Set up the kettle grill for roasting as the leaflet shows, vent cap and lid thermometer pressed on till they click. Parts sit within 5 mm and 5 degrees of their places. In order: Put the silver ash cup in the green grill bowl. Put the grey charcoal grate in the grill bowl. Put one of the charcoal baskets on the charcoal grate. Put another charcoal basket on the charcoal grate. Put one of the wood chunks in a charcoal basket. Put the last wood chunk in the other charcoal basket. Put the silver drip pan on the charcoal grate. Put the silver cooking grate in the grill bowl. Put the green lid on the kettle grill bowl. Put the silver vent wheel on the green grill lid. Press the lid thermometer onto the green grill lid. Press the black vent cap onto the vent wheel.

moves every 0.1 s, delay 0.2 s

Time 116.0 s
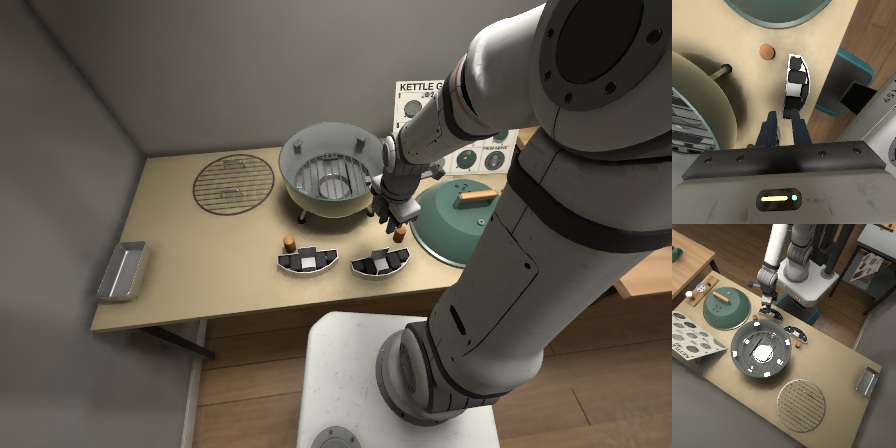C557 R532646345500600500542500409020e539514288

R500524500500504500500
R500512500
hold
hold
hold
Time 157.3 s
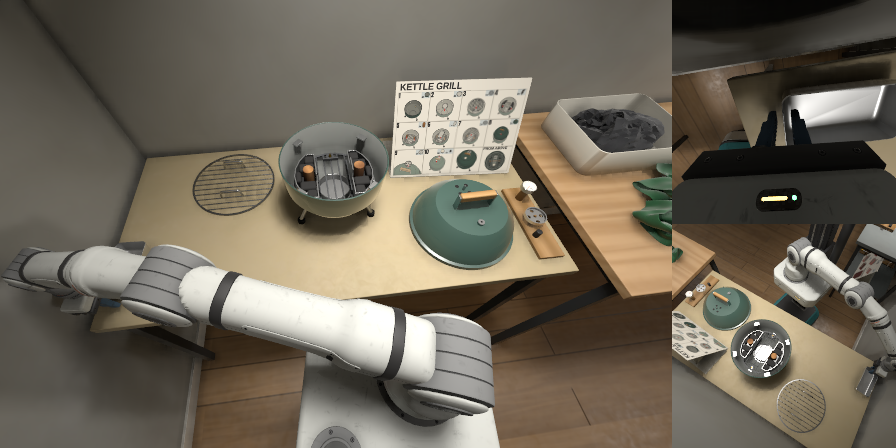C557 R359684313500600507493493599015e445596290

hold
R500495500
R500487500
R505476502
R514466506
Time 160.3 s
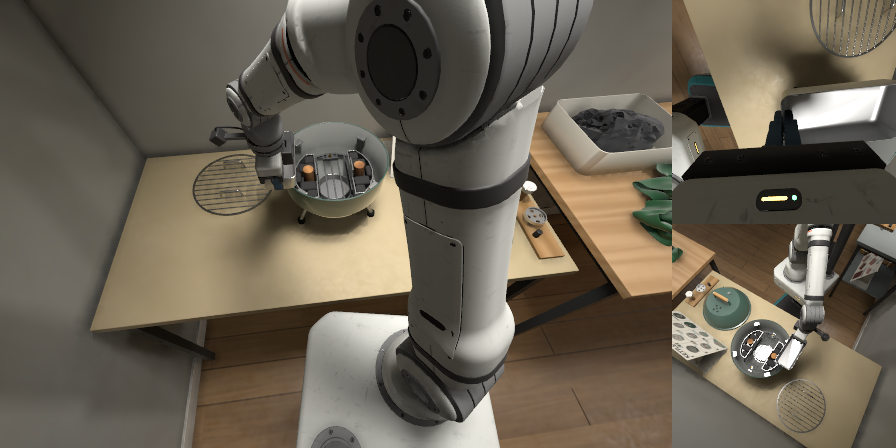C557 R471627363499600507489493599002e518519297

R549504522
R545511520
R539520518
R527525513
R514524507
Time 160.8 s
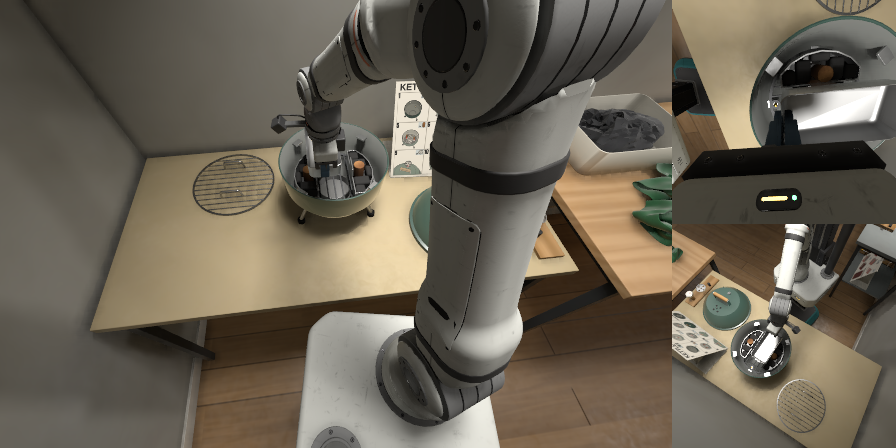C557 R497630375499600507487493599002e527518300

R504516502
R501507500
R500501500
hold
hold
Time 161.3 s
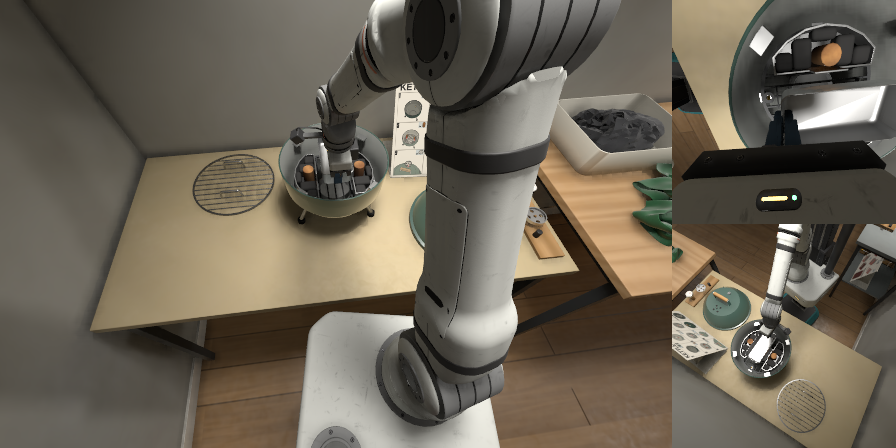C557 R503639377500600508488492599002e527521306

R499505500
R498512500500499501500
R498522500
R500528501
R500527500
R500522500
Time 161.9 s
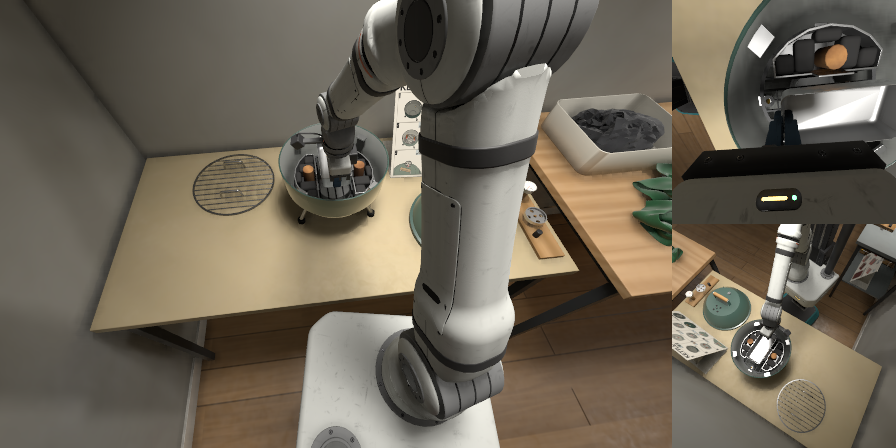C557 R502645377499600507487493599002e526522310

R500516500
R500512500
R500510500
R500508499
R500505500
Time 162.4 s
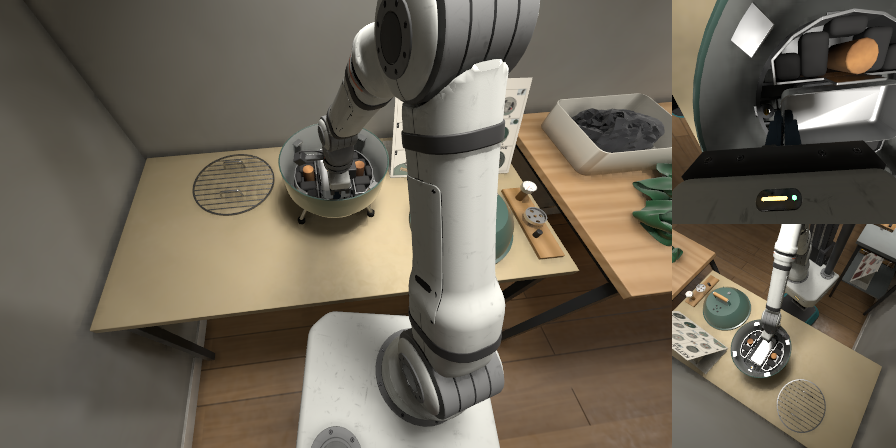C557 R502656378499600507487493599002e524527317

hold
hold
R500501500500500500511
hold
hold
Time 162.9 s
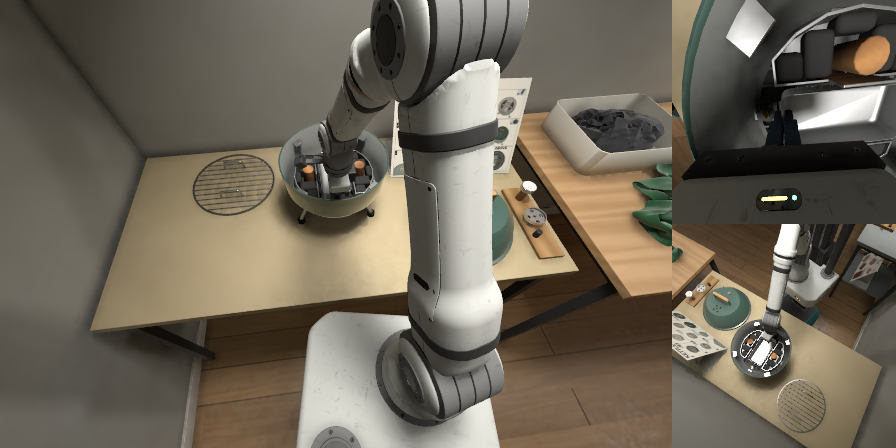C557 R502658378499600507487493599002e523527318

hold
hold
hold
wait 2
R500489500500500500513
R500476500
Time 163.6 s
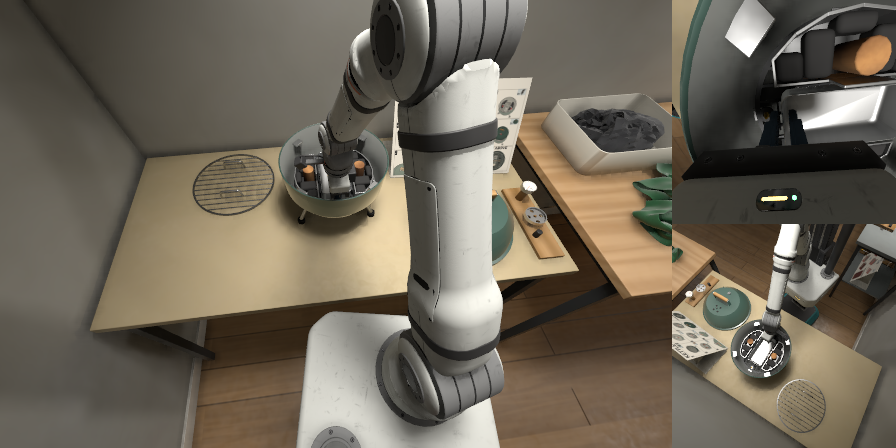C557 R502658378499600507487493599013e523528319

R499462500
R497453501
R488452504
R478456507
R467468510499500500500
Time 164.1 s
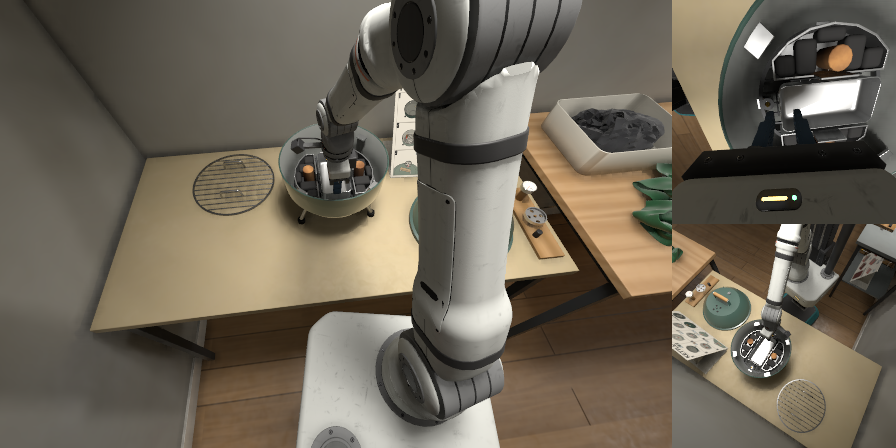C557 R501643378499600508487492599026e526522309

R458479513498500500500
R452490515498500500500
R450498516498500500500
R450503515
R451506515499500500500
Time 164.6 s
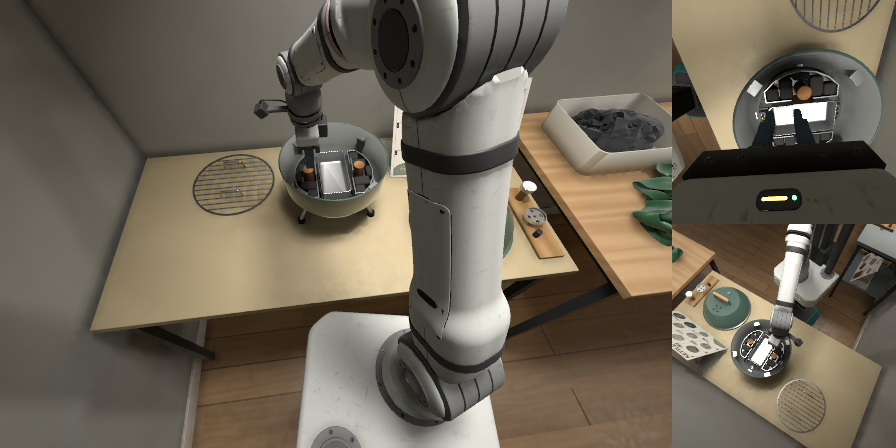C557 R483628384499600506487494599026e520523309

R452510515499500500500
R452515515499500500500
R454520514499500500500
R456525513499500501500
R459529513499500501500
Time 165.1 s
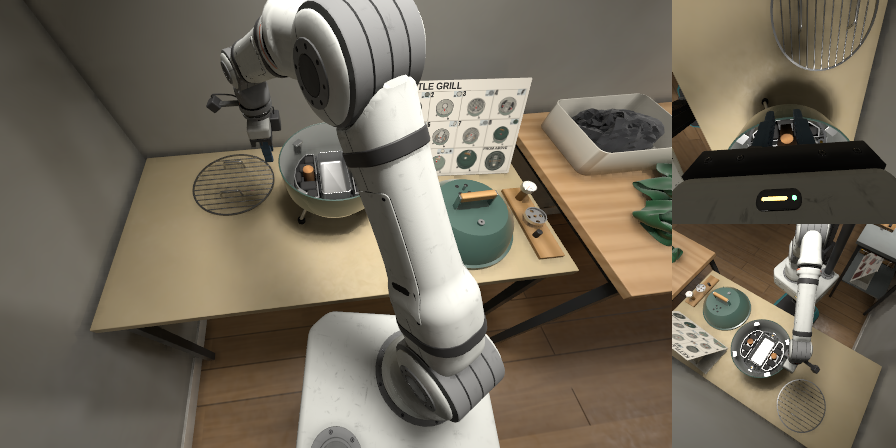C557 R456632392500600503487497599026e504535321

R462533513
R464536511
R467538510500500500500
R470539509499500500500
R474539509
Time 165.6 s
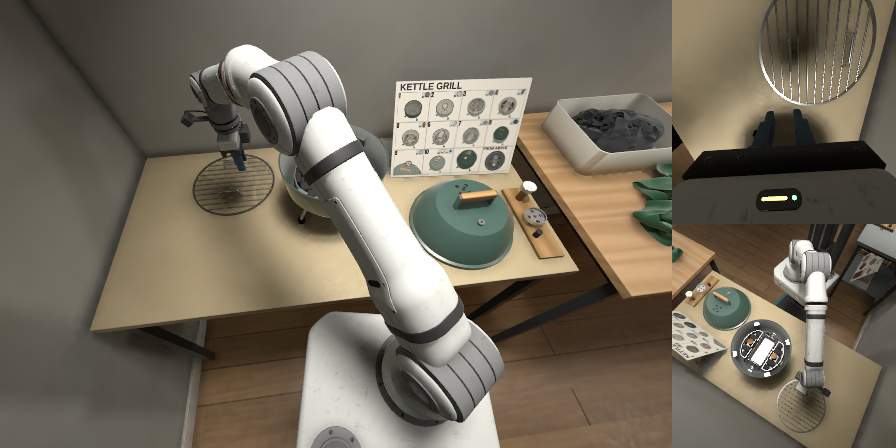C557 R434648398500600501487499599026e489555332

R483532506
R492522503
R497510501
hold
hold
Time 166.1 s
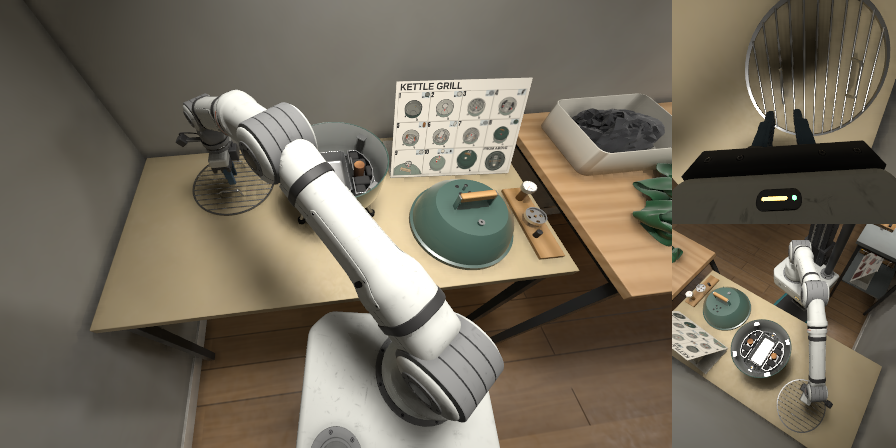C557 R422666402501600500487500599026e480574338

hold
hold
R500508499
R500518499
R500525499500501500500
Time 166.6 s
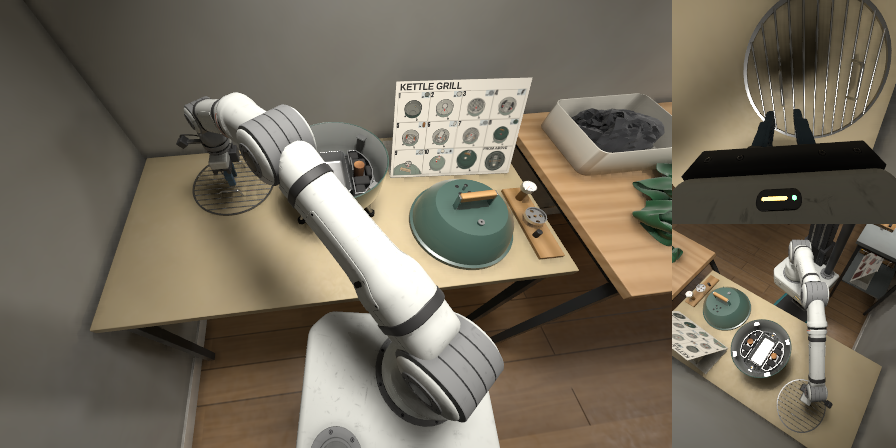C557 R422667402500600500487500599026e480575338

R500526499
R501525499
R500524500500500501500
R500520500
R500515500
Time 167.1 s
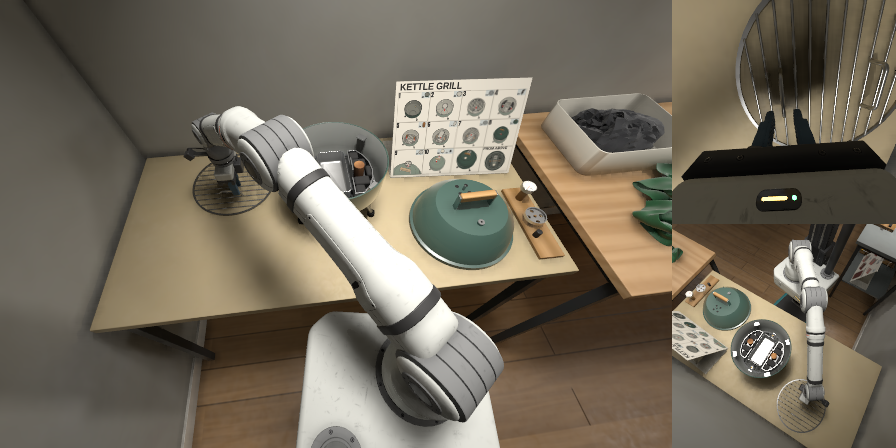C557 R422679402500600500488500599026e478581339

R500508499
hold
hold
R500500500500500500474
hold
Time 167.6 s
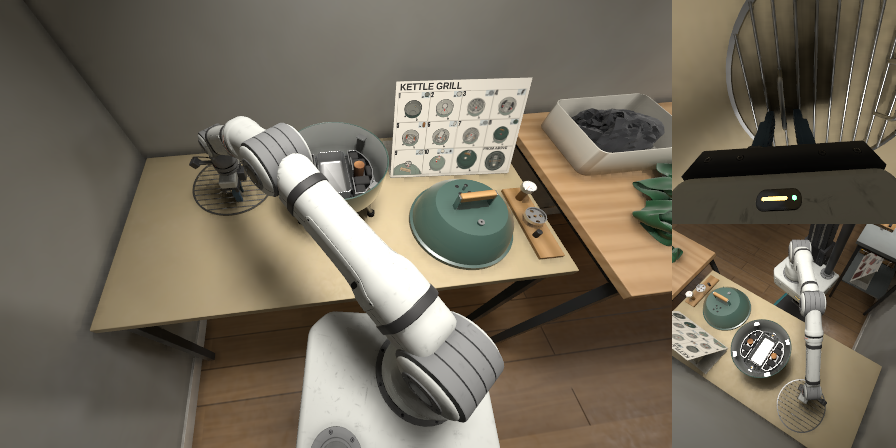C557 R422686402500600500488500599026e477585340

hold
hold
hold
hold
R500495500
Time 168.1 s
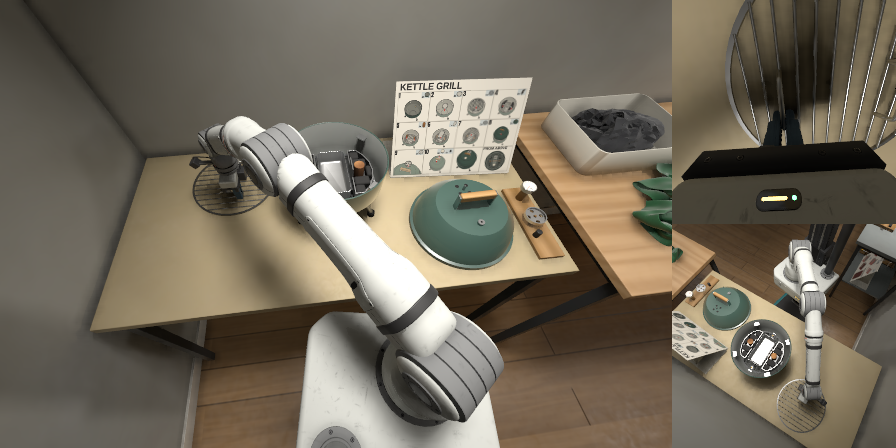C557 R422686402500600500488500599005e477585340

R500487500
R500472500
R500458500
R501448500
R503445500
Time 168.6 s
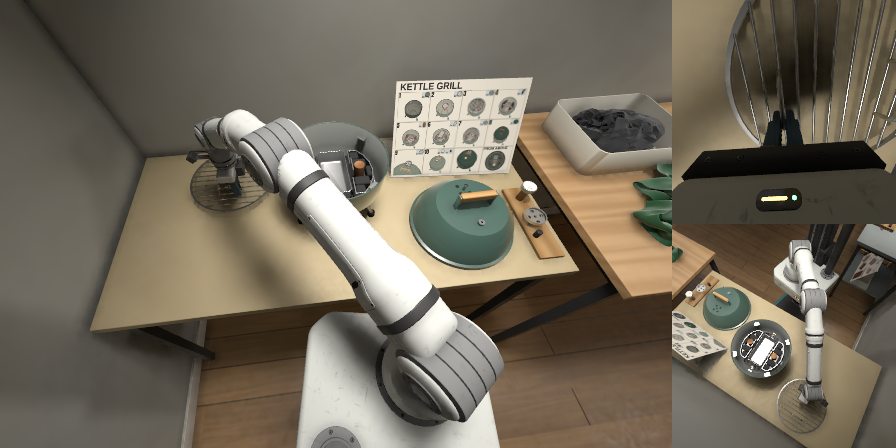C557 R422679401500600499488501599005e478582339

R505444499
R507445498
R510446498
R515447497
R524451495
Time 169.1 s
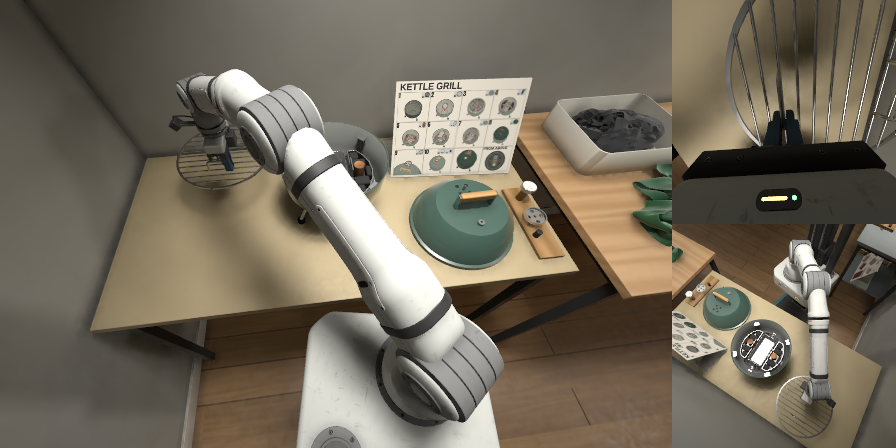C557 R425650401500600499488501599005e483566335

R533459492
R542468490
R547478489
R551486489
R552493488
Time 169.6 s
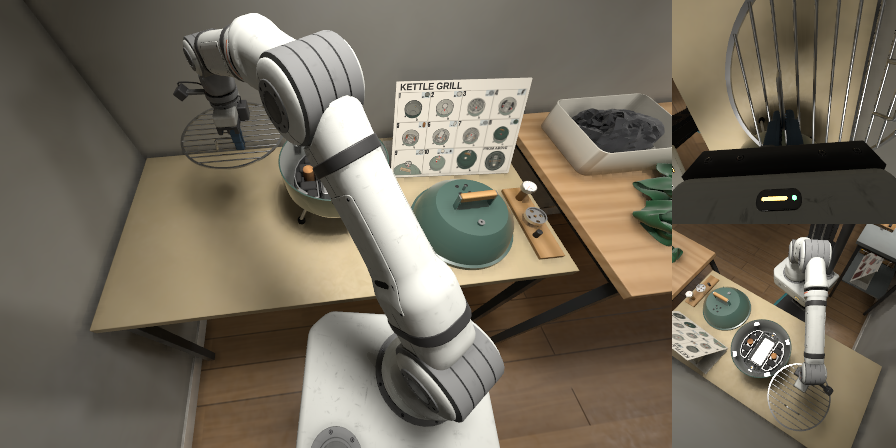C557 R442628397500600499488501599005e495546327

R552497487
R553498487
R553498488
R553498488
R553498488
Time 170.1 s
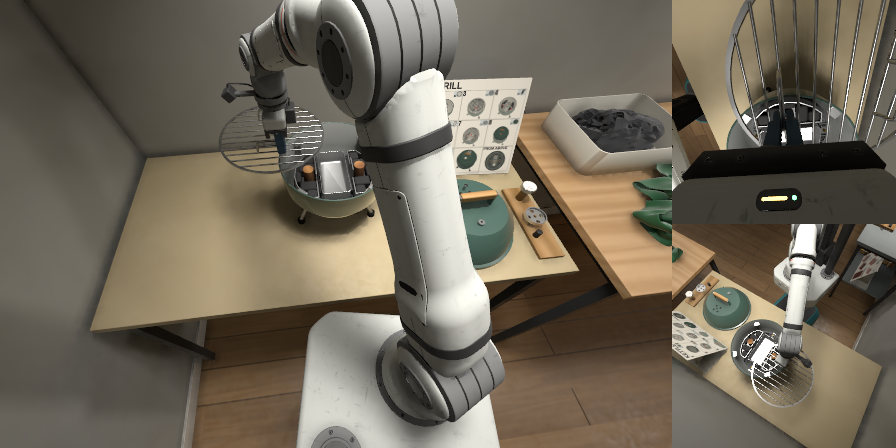C557 R470626390499600499488501599005e512531318

R553499488
R552501488501499500500
R550505488
R540509490
R525513494
